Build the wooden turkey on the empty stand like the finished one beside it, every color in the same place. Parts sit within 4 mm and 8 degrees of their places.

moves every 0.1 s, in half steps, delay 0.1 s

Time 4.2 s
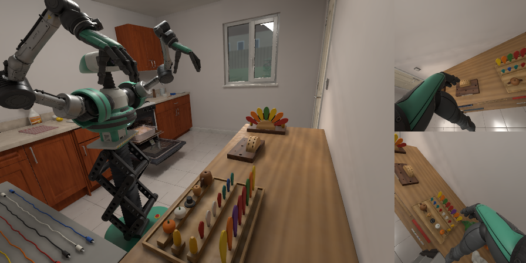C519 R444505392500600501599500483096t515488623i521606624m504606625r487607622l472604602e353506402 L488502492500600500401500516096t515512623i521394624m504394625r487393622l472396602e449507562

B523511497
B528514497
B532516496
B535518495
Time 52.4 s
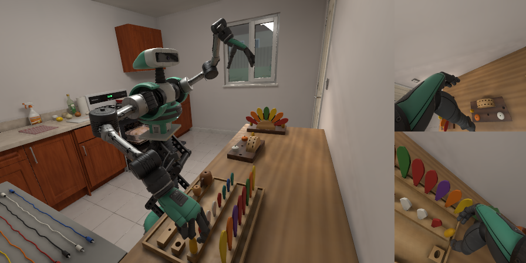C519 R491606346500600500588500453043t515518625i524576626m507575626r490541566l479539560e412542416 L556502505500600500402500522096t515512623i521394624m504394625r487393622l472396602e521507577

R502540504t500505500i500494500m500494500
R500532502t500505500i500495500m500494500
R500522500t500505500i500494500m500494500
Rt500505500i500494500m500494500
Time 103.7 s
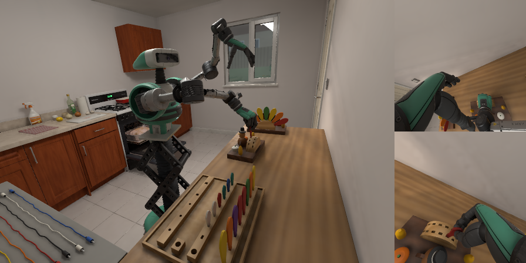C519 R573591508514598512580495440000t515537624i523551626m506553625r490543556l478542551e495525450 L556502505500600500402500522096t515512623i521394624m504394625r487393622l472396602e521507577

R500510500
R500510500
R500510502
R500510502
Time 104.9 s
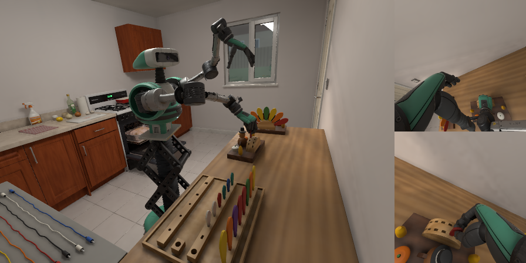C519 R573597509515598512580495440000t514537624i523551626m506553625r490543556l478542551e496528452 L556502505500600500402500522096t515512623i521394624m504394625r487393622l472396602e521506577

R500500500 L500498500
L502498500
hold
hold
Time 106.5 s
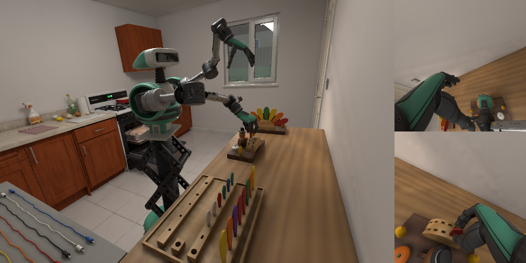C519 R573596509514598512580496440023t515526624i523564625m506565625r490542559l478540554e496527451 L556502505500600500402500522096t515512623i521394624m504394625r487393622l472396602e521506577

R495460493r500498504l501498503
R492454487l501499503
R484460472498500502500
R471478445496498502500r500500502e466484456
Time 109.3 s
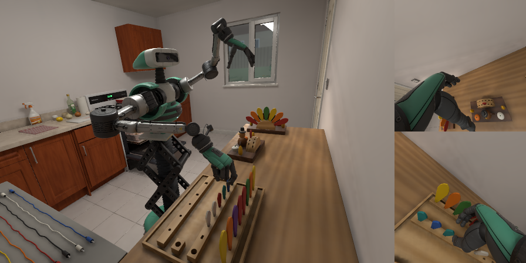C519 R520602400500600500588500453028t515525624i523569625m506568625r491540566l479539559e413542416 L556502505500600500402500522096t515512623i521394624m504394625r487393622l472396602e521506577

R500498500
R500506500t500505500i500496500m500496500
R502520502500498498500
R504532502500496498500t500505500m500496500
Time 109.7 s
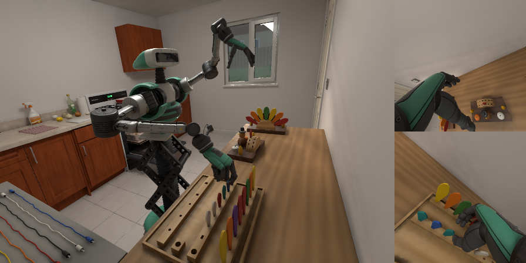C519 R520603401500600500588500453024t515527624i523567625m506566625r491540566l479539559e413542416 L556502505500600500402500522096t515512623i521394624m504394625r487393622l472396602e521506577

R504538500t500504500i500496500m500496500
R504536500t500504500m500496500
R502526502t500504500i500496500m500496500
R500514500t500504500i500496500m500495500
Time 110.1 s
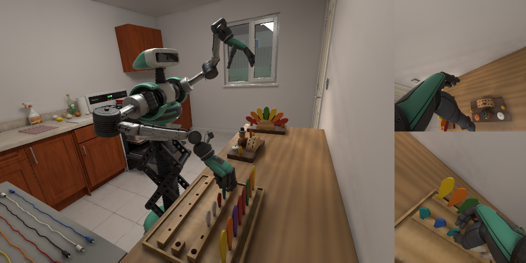C519 R521611401500600499589500455014t515533624i523562625m506561625r491540566l479539559e415542415 L556502505500600500402500522096t515512623i521394624m504394625r487393622l472396602e521506577

R498506500t500504500i500496500m500496500
Rt500504500i500496500m500495500
Rt499504500i500496500m500495500
Ri500496500m500495500
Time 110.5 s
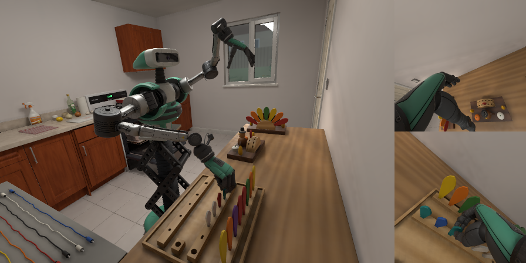C519 R520612401500600499589499455005t515537625i524557625m506556625r491540566l479539559e416542415 L556502505500600500402500522096t515512623i521394624m504394625r487393622l472396602e521506577

Rt500499500i500495500m500501500
Rt500502499i500498500m500499499
Rt501512496i499497498m500495497r500500499l500500499
R500492500t502522492i498494497m499490496r500500497l501500498
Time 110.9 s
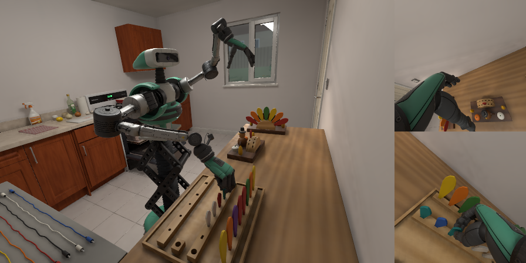C519 R520612401500600499589499455004t515536625i524554626m506555625r491540566l479539559e415542415 L556502505500600500402500522096t515512623i521394624m504394625r487393622l472396602e521506577

R500476500t503528488i497489495m499487494l501500497
R500458502t503526489r500500497
R500442502t503525489i498488495m499487493r499500497l501500497
R503430508
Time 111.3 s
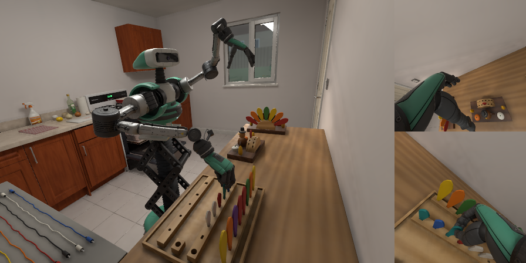C519 R520606401501600499589499455000t516539624i523555625m508554626r491540563l479539557e414542416 L556502505500600500402500522096t515512623i521394624m504394625r487393622l472396602e521506577

R508416519502500500500r500500497l500500498
R517418540506500497500r500501497l500500498
R528434565511500495500
R538452584513502492500r500501498l500501498
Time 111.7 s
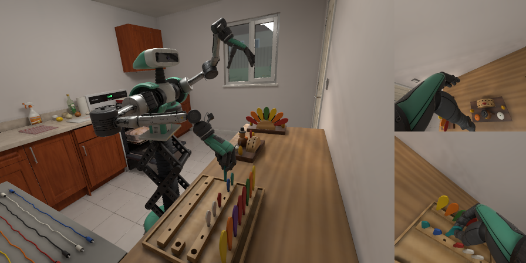C519 R523590407502600502589499455000t516539624i524555625m509554625r490540559l479539554e414541416 L556502505500600500402500522096t515512623i521394624m504394625r487393622l472396602e521506577

R544466593515504492500
R544472597515504490500r500501498
R542474598515502490500
R542474596515502490500m496487493l500501499
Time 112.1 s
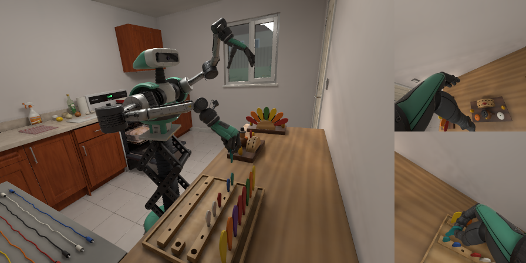C519 R532583427509599512588498452000t516539624i524555625m509554625r490541557l479540552e421538414 L556502505500600500402500522096t515512623i521394624m504394625r487393622l472396602e521506577

R544474595517502492500r499501499e554472495
R544474597517502492500e556466499 Le500496504
R544474597515502490500e561466503
R542478596515504490500e563472506
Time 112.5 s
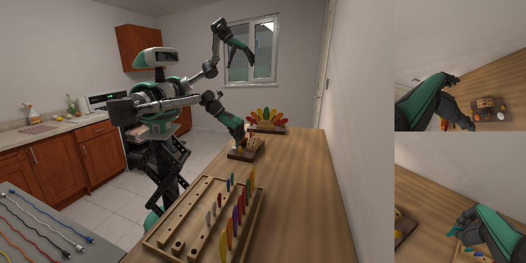C519 R542577448515596524587498451000t515539624i524555625m503553625r490542556l478541551e432533413 L556502505500600500402500522096t515512623i521394624m504394625r487393622l472396602e521505577

R544474595515504490500
R544472595515502490500
R542474598517502490500
R542478596515502490500t502524489r500501500l500501500
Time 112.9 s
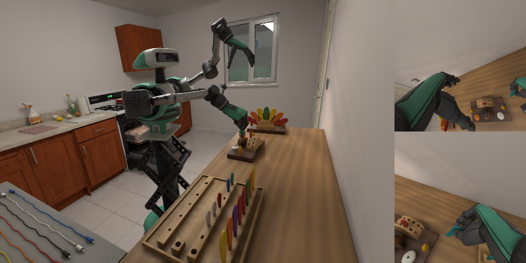C519 R551572468522592533586498449000t515539624i524555625m503553625r490542556l478541551e446527415 L556502505499600500402500522096t515512623i521394624m504394625r487393622l472396602e521506577

R541486592513502490500e572478528
R540510582511502493500e568486528
R536552564e566504528
R530582551e562520527
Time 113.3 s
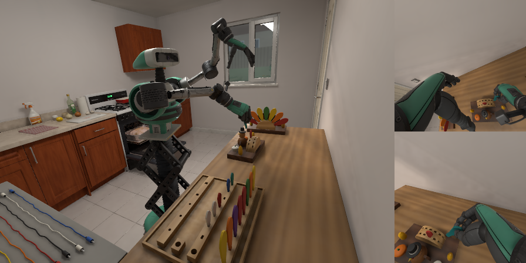C519 R560572487527587541585498447000t515539624i524555625m503553625r490543556l478542551e461522421 L556502505500600500402500522096t515512623i521394624m504394625r487393622l472396602e521506577

R527588541t501524490e558526527
R522578536e550524526
R515558526e535524520
R510538517e524520515
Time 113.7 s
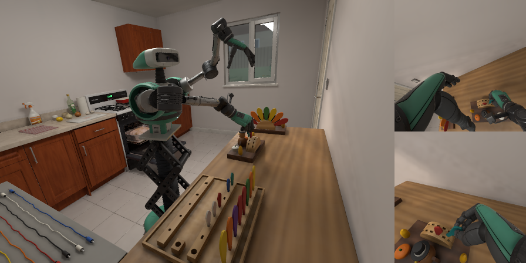C519 R565589496527587541585498448000t515539624i524555625m503553625r490543556l478542551e473527427 L557502505500600500402500522096t515512623i521394624m504394625r487393622l472396602e521506577

R505512507
hold
hold
Rt500524490i497487495m502487493
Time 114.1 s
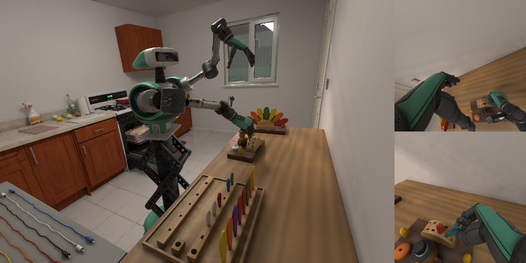C519 R566592498528587541585498448000t515539624i524555625m503553625r490543556l478542551e476529428 L556502505500600500402500522096t515512623i521394624m504394625r487393622l472396602e521506577

R500502500500500498500
R498504502500498496500
R497506504497498494500
R497506504497498492500
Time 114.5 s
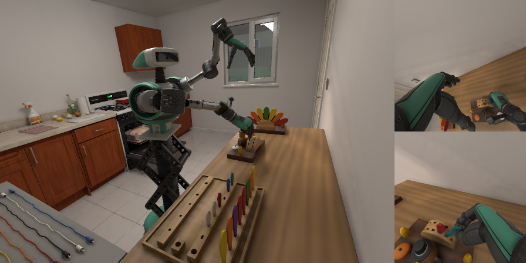C519 R566593498529586541586496448000t515539624i523554625m504553625r490543556l478542551e476530428 L557502505499600500402500522096t515512623i521394624m504394625r487393622l472396602e521506577

R498506504497496492500
R500506502498498496500
R502508504
R503510506
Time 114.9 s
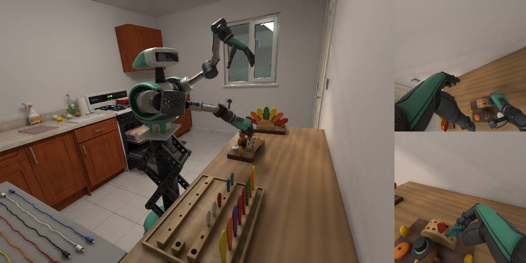C519 R566594498532586540586492450000t515539624i523554625m504553625r490543556l478542551e476531428 L556502505500600500402500522096t515512623i521394624m504394625r487393622l472396602e521506577

R503508506
R498500500
hold
R502500500
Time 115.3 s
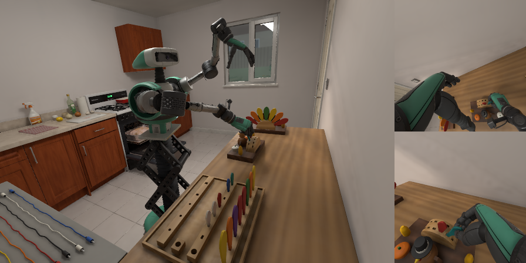C519 R566595499532586540586492450000t514539624i523554625m504553625r490543556l478542551e477532428 L556502505500600500402500522096t515512623i521394624m504394625r487393622l472396602e521506577

hold
hold
hold
R500500500t499524489i498488494
R500498498
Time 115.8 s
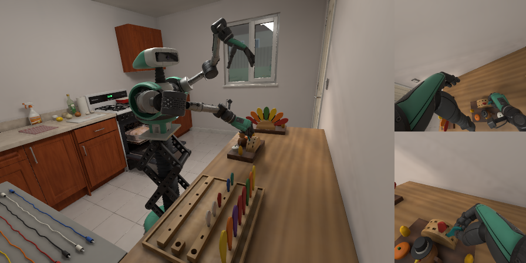C519 R566595499531586540586492450000t514539624i523554625m504553625r490543556l478542551e477532428 L556502505500600500402500522096t515512623i521394624m504394625r487393622l472396602e521506577

R500496498502500500500
R500494498504502498500
hold
R498500500502502500500
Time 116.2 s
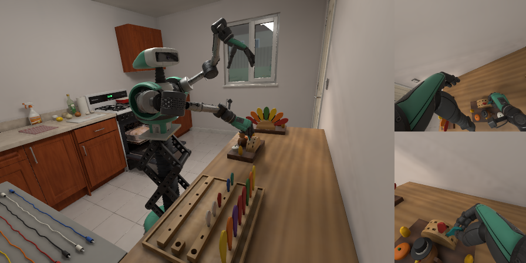C519 R566594498532585541586492449000t514538624i524554625m504554625r490543556l478542551e476532428 L556502505499600500402500522096t515512623i521394624m504394625r487393622l472396602e521506577

R500502502
R502504504
R502506504
R503510506
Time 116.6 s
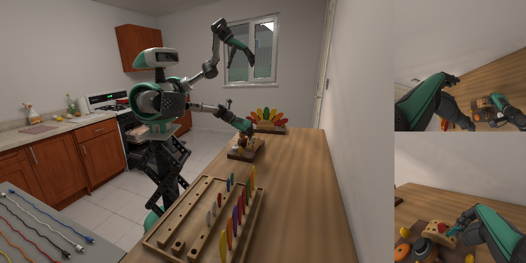C519 R566595499533585541585493448000t514538624i524554625m504554625r490543556l478542551e476532428 L556502505500600500402500522096t515512623i521394624m504394625r487393622l472396602e521506577

R503514506
R498500500
R500498500
hold
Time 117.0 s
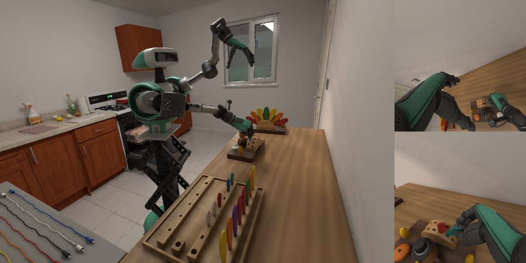C519 R566595499533585541585492448000t514538624i524553624m504554625r490543556l478542551e476533428 L556502505500600500403500522096t515512623i521394624m504394625r487393622l472396602e521506577

hold
hold
hold
R498500500
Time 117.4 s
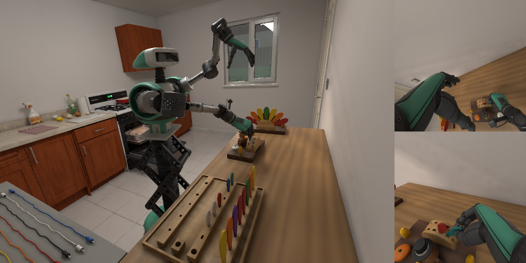C519 R566595499532585541585493448000t514538624i524553624m504554625r490543556l478542551e476533428 L556502505499600500402500522096t515512623i521394624m504394625r487393622l472396602e521506577

R498498500
R498496498498502502500
R498496500499506508500
R498496500497508508500
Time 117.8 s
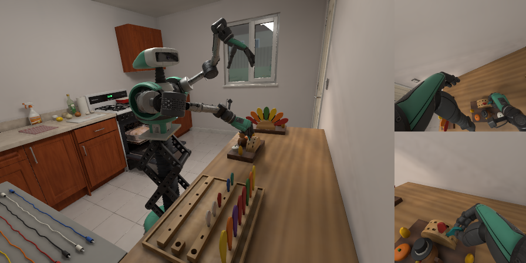C519 R566594498532586540585493447000t514538624i524553624m504554625r490543556l478542551e476532428 L556502505499600500402500522096t515512623i521394624m504394625r487393622l472396602e521506577

R500498502
R502502502
R502506504
R502508504
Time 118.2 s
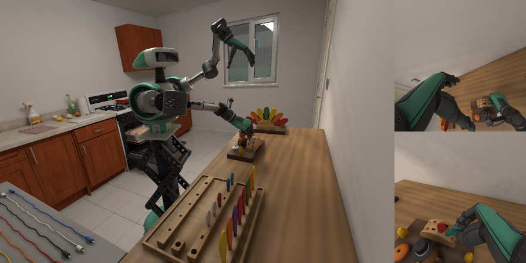C519 R566595499530587539583495445000t514538624i524553624m504554625r490543556l478542551e478532429 L556502505500600500402500522096t515512623i521394624m504394625r487393622l472396602e521506577

R502510504
R501510506
R501510506
R503510506
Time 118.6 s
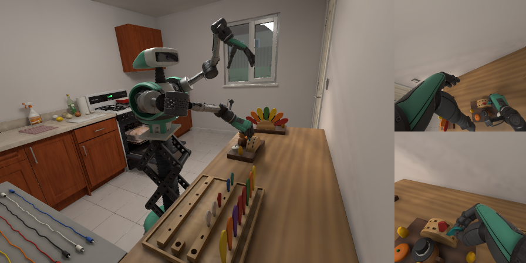C519 R566597500530587539583495445000t514538624i524553624m504554625r490543556l478542551e479533430 L556502505500600500402500522096t515512623i521394624m504394625r487393622l472396602e521506577

R503510506t500524490m501486492
R502508504
R502508504
R503508506m499488494
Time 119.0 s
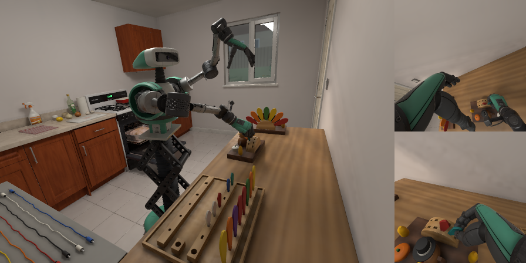C519 R567599501530587539583495445000t514538624i524553624m507554625r490543556l478542551e480534431 L556502505500600500402500522096t515512623i521394624m504394625r487393622l472396602e521506577

R503510506
R503508506t501525489m498490494
R500506504
R500500500
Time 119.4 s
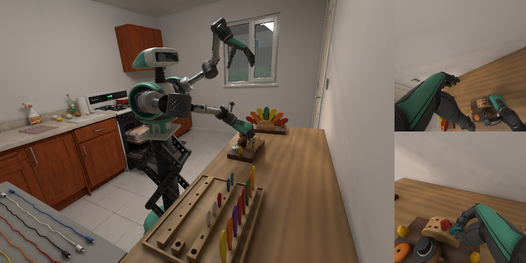C519 R568600502531587539583495445000t514538624i524553624m509554625r490543556l478542551e481535432 L556502505500600500402500522096t515512623i521394624m504394625r487393622l472396602e521506577

hold
R500500500
Rt502524490m497488494
hold
hold
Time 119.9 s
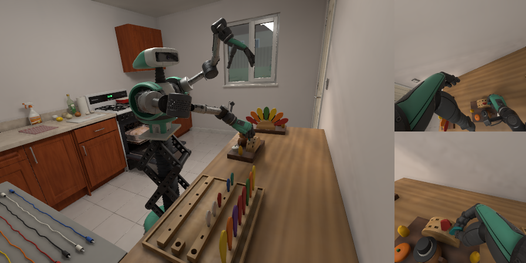C519 R568600502530587539583495445000t514539624i524553624m508555625r490543556l478542551e481535432 L556502505499600500402500522096t515512623i521394624m504394625r487393622l472396602e521506577

Rt502516494i498493497m498491496
R498498498t500504499i499498499m500498499
Rt500499500i500501500m501501500
Rt500499500i500501500m501501500
Rt500498500i500501500m500502500
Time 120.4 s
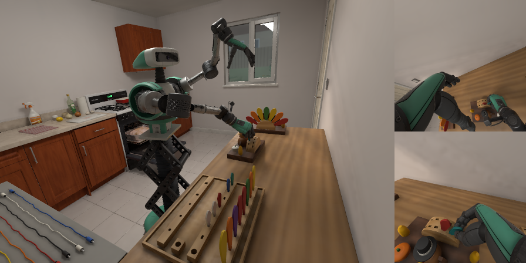C519 R567600501530587539583495445003t514537624i523555625m508556626r490543556l478542551e481535432 L556502505499600500402500522096t515512623i521394624m504394625r487393622l472396602e521506577

R500498500t500498500i500502500m500502500
R500496500t500493499i500507500m500507499r500499502l500499501
R498492498t501490500i500512501m499511500r500500504l500500503
R493482493t501491500r500499504l500499504
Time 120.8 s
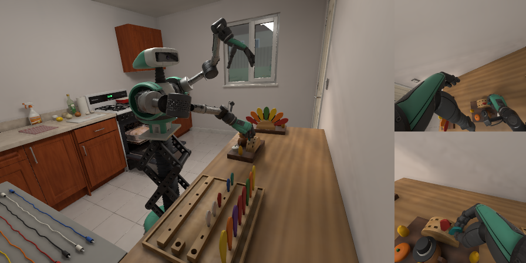C519 R567600501530587539583495445009t514534624i524558625m508559625r490543557l478542551e481535431 L556502505500600500402500522096t515512623i521394624m504394625r487393622l472396602e521506577

R490470485r500499503
R487462477m499502500r500497504l501498504
R482460470500500502500r500498504
R474470451497500504500r500499504l501499503
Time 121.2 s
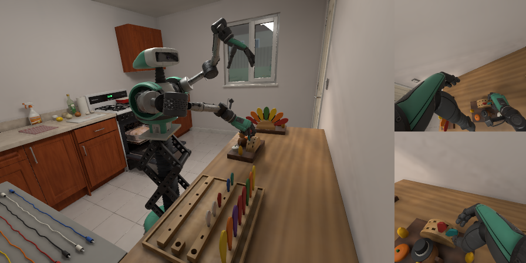C519 R566594498530587539583495445028t515526624i523568626m507568626r490541562l478540556e477533429 L556502505499600500402500522096t515512623i521394624m504394625r487393622l472396602e521506577

R463484430493498507500e444482467
R457498415489498507500l501500502
R454502405487498508500r500500501
R452508403487498510500
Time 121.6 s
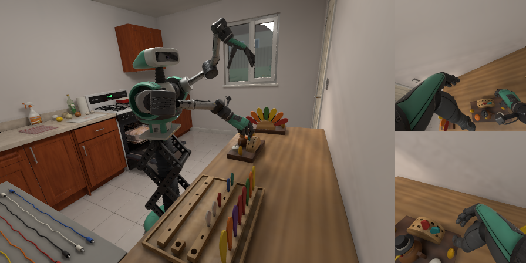C519 R559590485527590534584496446028t515525624i523568626m506569626r490540565l479539559e465529421 L556502505500600500402500522096t515512623i521394624m504394625r487393622l472396602e521506577

R452508403487498510500
R454508403487498510500
R454506403487498510500
R454506403487498510500
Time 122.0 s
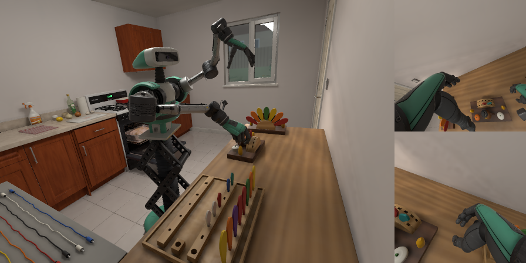C519 R549592463521594526585496447028t515525624i523568626m506569626r490540566l479539560e448532415 L556502505499600500402500522096t515512623i521394624m504394625r487393622l472396602e521506577

R452506403487498510500
R452508403487498510500
R454508403487498510500
R454506403487498510500
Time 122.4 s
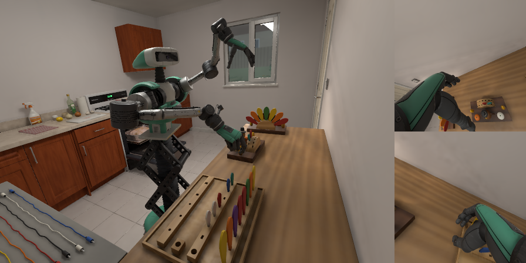C519 R538594442514597517586497449028t515525624i523568626m506569626r490540566l479539560e431535413 L556502505499600500402500522096t515512623i521394624m504394625r487393622l472396602e521506577

R454506403487498510500
R454508403487498510500e447518510
R454508401487498510500e453520512
R454508401485498510500e457522511
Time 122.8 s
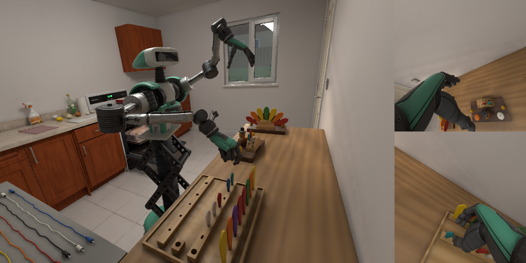C519 R528595421507599509587498450028t515525624i523568626m506569626r490540566l479539560e419539414 L556502505500600500402500522096t515512623i521394624m504394625r487393622l472396602e521506577

R454506403485498508500
R452508405487498510500
R452508403487498510500
R454508403487498510500
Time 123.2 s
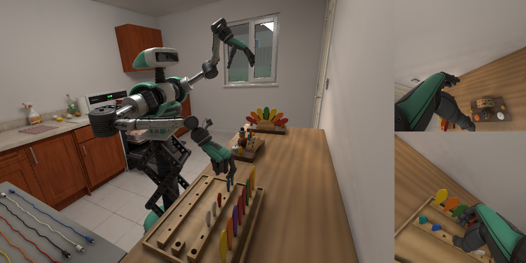C519 R518597400501600499587499452028t515525624i523568626m506569626r490540566l479539560e411542417 L556502505500600500402500522096t515512623i521394624m504394625r487393622l472396602e521506577

R454510403487498508500
R456512407487498508500
R459514414487498508500e496506502
R470518435491498507500e496506502
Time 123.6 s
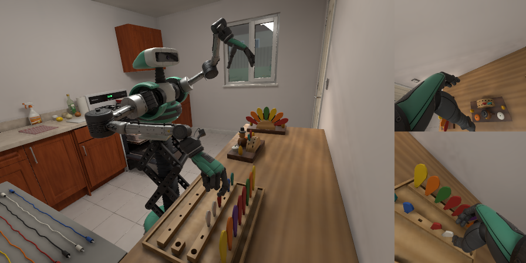C519 R508599379495599490588500453028t515525624i523568626m506569626r490540566l479539560e407543418 L556502505500600500402500522096t515512623i521394624m504394625r487393622l472396602e521506577

R481520460494500503500
R492514483496500502500
hold
hold
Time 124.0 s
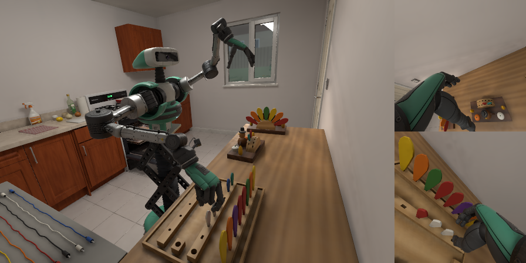C519 R503603369491598485589501454028t515525624i523568626m506569626r490540566l479539560e407543418 L556502505500600500402500522096t515512623i521394624m504394625r487393622l472396602e521506577

hold
hold
hold
R500514500500498498500t500505500i500494500m500494500
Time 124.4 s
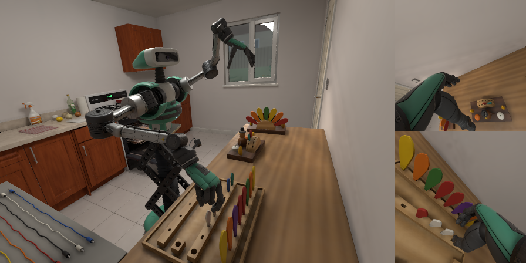C519 R504603369491598485589501454028t515525624i523568626m506569626r490540566l479539560e408543418 L556502505500600500402500522096t515512623i521394624m504394625r487393622l472396602e521506577

R500528500498498498500
R498536500i500494500m500494500
R500534500t500504500i500494500m500494500
R500528500t500504500i500494500m500494500
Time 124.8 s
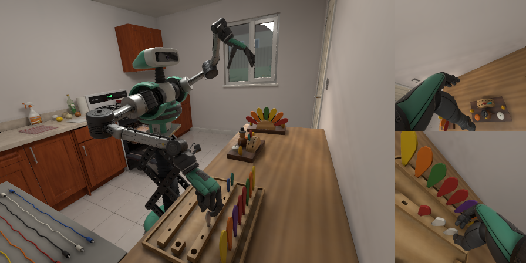C519 R503609369492598484589500455017t515530624i524562626m506562626r490540566l479539560e408543418 L556502505500600500402500522096t515512623i521394624m504394625r487393622l472396602e521506577

R500520502t500504500i500494499m500494499
Rt500504500i500493499m500494499
R500502500t500504500i500494500m500495500
Rt500504500m500496500
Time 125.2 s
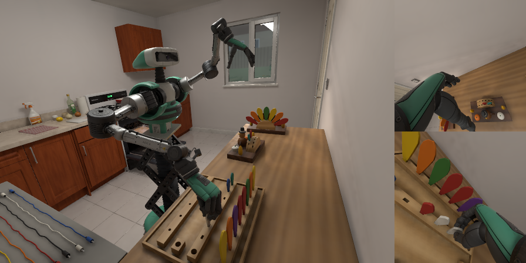C519 R504612369492598484589500455005t515534624i524554625m506555625r490540566l479539560e409543417 L556502505500600500402500522096t515512623i521394624m504394625r487393622l472396602e521506577

Rt501505499i499499499m500499499
Rt502514495i498495497m499495497r500501498l500500498
Rt503523490i497491495m499491494r500500497l500500497
Rt503524490i497488495m499489494r500500497l501500497
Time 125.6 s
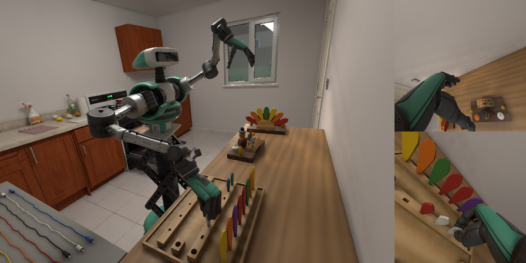C519 R504612369492598484589500455002t515537624i523553625m506554625r490540565l479539559e409543417 L556502505500600500402500522096t515512623i521394624m504394625r487393622l472396602e521506577

R500496500i497486494m499488494r500500497l501501497
R500482502r500500497
R500464502r500500497l500500498
R498448502t502523490r500500497l500500498
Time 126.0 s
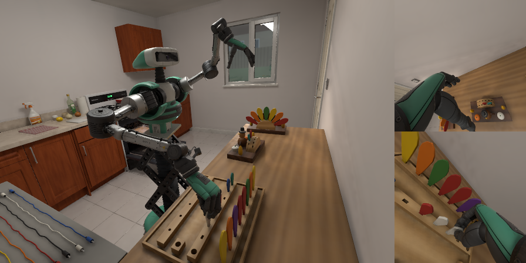C519 R504610369492598484589500455000t515537624i522553625m506553625r490540561l479540555e409543417 L556502505499600500402500522096t515512623i521394624m504394625r487393622l472396602e521506577

R498436502500498500500
R500420502r500501497l500501498e489508505
R505410511502500500500
R519420538507502495500
